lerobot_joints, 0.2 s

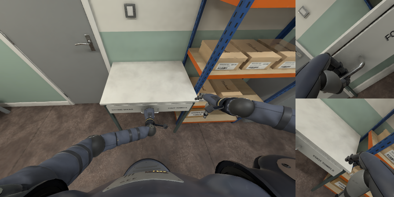R joints 49 94 -74 135 32 -44 67, 415 -346 942, 11 1 -99, 99 3 11, 96, tips 15 -12 123, 21 106 124, 4 106 125, -12 107 122, -28 101 104. L joints 33 4 -88 68 -39 -64 102, 533 -69 712, 51 -2 -86, -86 7 -51, 0, tips 15 -41 123, 21 -50 124, 4 -48 122, -12 -50 121, -28 -56 109. Torso joints 726. Base. Head -5 52. Camera 126 -7 1431, 61 -5 -79, -9 -100 0
{"right_j1.pos": 48.7, "right_j2.pos": 94.2, "right_j3.pos": -74.0, "right_j4.pos": 135.5, "right_j5.pos": 31.7, "right_j6.pos": -44.1, "right_j7.pos": 66.7, "right_grip.pos": 100, "right_thumb_x.pos": 15.2, "right_thumb_y.pos": -12.1, "right_thumb_z.pos": 123.0, "right_index_x.pos": 21.0, "right_index_y.pos": 105.8, "right_index_z.pos": 124.1, "right_middle_x.pos": 4.1, "right_middle_y.pos": 106.1, "right_middle_z.pos": 125.2, "right_ring_x.pos": -12.4, "right_ring_y.pos": 106.8, "right_ring_z.pos": 121.8, "right_little_x.pos": -27.8, "right_little_y.pos": 101.3, "right_little_z.pos": 103.9, "left_j1.pos": 33.2, "left_j2.pos": 3.9, "left_j3.pos": -87.8, "left_j4.pos": 67.9, "left_j5.pos": -38.6, "left_j6.pos": -64.3, "left_j7.pos": 101.8, "left_grip.pos": 0, "left_thumb_x.pos": 15.3, "left_thumb_y.pos": -41.4, "left_thumb_z.pos": 123.1, "left_index_x.pos": 20.8, "left_index_y.pos": -50.3, "left_index_z.pos": 123.9, "left_middle_x.pos": 4.1, "left_middle_y.pos": -48.5, "left_middle_z.pos": 122.2, "left_ring_x.pos": -12.4, "left_ring_y.pos": -49.8, "left_ring_z.pos": 121.2, "left_little_x.pos": -28.0, "left_little_y.pos": -56.0, "left_little_z.pos": 109.2, "t1.pos": 726.3, "forward.pos": 0.0, "left.pos": 0.0, "turn_left.pos": 0.0, "pan.pos": -5.0, "tilt.pos": 52.0}

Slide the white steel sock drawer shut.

{"right_j1.pos": 48.7, "right_j2.pos": 94.3, "right_j3.pos": -74.1, "right_j4.pos": 135.5, "right_j5.pos": 31.6, "right_j6.pos": -44.1, "right_j7.pos": 66.8, "right_grip.pos": 100, "right_thumb_x.pos": 15.3, "right_thumb_y.pos": -12.1, "right_thumb_z.pos": 123.1, "right_index_x.pos": 20.9, "right_index_y.pos": 105.9, "right_index_z.pos": 124.5, "right_middle_x.pos": 4.1, "right_middle_y.pos": 106.2, "right_middle_z.pos": 125.2, "right_ring_x.pos": -12.4, "right_ring_y.pos": 106.9, "right_ring_z.pos": 121.8, "right_little_x.pos": -28.5, "right_little_y.pos": 104.2, "right_little_z.pos": 102.1, "left_j1.pos": 33.3, "left_j2.pos": 3.9, "left_j3.pos": -87.5, "left_j4.pos": 68.0, "left_j5.pos": -38.4, "left_j6.pos": -64.3, "left_j7.pos": 101.7, "left_grip.pos": 0, "left_thumb_x.pos": 19.4, "left_thumb_y.pos": -72.2, "left_thumb_z.pos": 106.1, "left_index_x.pos": 19.7, "left_index_y.pos": -35.5, "left_index_z.pos": 116.1, "left_middle_x.pos": 4.6, "left_middle_y.pos": -46.2, "left_middle_z.pos": 121.2, "left_ring_x.pos": -11.4, "left_ring_y.pos": -45.6, "left_ring_z.pos": 119.1, "left_little_x.pos": -27.2, "left_little_y.pos": -52.5, "left_little_z.pos": 108.2, "t1.pos": 726.6, "forward.pos": 0.0, "left.pos": 0.0, "turn_left.pos": 0.0, "pan.pos": -4.9, "tilt.pos": 52.0}
